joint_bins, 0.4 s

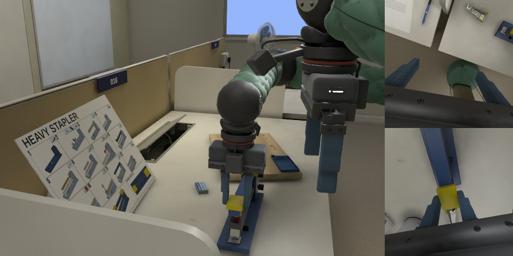R joints 99 16 -92 99 -82 89 0, 703 136 122, 0 0 -100, -99 12 0, 33. L joints 111 68 -82 120 -69 109 -125, 589 372 310, 0 0 -100, 0 -100 0, 110. Torso joints 458. Camera 678 847 500, 16 -94 -30, -99 -16 0

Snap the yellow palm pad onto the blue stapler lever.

128 128 128 128 128 127 128 99 128 128 128 128 128 128 128 255 128
